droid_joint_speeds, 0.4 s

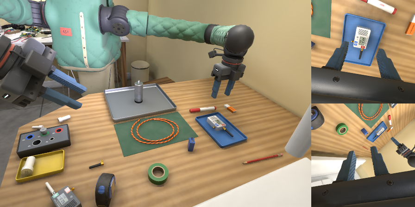R joints 107 4 -106 61 -23 67 143, 855 279 276, -33 64 -69, -90 1 44, 30. L joints -27 86 37 105 89 -101 36, 585 718 150, 0 0 -100, -39 92 0, 56. Torso joints 532. Camera 1177 433 486, -83 4 -56, 1 100 7

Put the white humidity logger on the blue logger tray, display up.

done
